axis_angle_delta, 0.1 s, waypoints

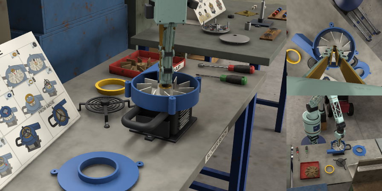R 721 -41 164, 0 0 -100, -12 99 0, 9. Base. Camera 817 1107 603, -3 -92 -40, -100 3 0

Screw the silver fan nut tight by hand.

position: 0.0 0.0 0.0; rotation: -0.26 0.20 0.94 0.6; gripper: 2.0
base: 0.0 0.0 0.0
